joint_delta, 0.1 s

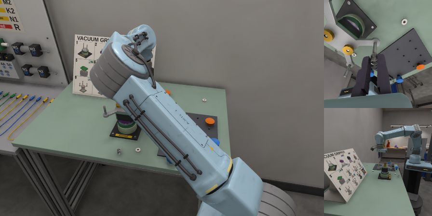R joints 2 57 -67 80 25 92 95, 539 -343 185, 0 0 -100, -24 -97 0, 13. Torso joints 560. Base. Camera 149 261 651, 35 -70 -62, -89 -46 2

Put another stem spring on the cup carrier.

R500503502503505494497494
